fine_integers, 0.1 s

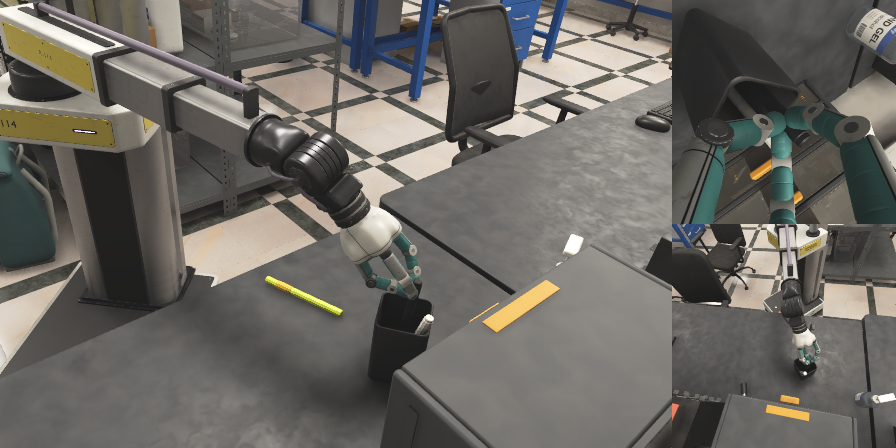R 486 789 158, 10 64 -76, 5 76 64, 4, tips 0 -7 144, 11 3 145, -11 3 145. Camera 1168 707 746, -82 -5 -58, -10 99 6
48559,78861,15788,1225,28751,10431,366,0,-690,14379,1085,314,14477,-1077,338,14467

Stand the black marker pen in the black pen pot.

48714,80069,14165,1277,29425,8886,768,0,-639,14357,-1414,-18,12878,1401,94,12965
